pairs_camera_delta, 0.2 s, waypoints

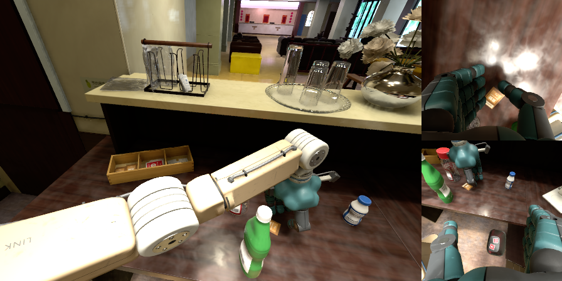R 360 302 230, -1 12 99, 100 -4 1, 156, tips 0 -96 181, 43 93 184, 14 93 184, -14 93 184, -43 93 184. L 243 228 583, 12 79 60, 14 59 -80, 28, tips 0 28 181, 43 -26 184, 14 -26 184, -14 -26 184, -43 -26 184. Camera 1317, 3 -83 -56

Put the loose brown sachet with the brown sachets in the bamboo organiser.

R: position x=+0 y=+0 z=+0 | L: position x=-7 y=+1 z=-2 rotation rx=-0.3 ry=+5.9 rz=+6.1 grip=+11 thumb thumb_x=+0 thumb_y=+6 thumb_z=+0 index index_x=+0 index_y=-4 index_z=+0 middle middle_x=+0 middle_y=-4 middle_z=+0 ring ring_x=+0 ring_y=-4 ring_z=+0 little little_x=+0 little_y=-4 little_z=+0
